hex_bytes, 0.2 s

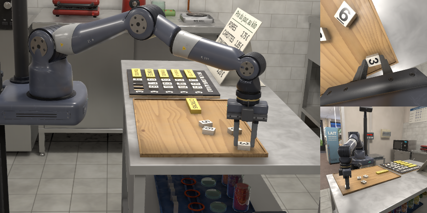R 263 564 1417, 1 100 0, 99 -1 -11, 35. Base. Camera 594, 1 31 95, 100 -4 0

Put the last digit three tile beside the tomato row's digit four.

81F7E773C800800800C3F800800800
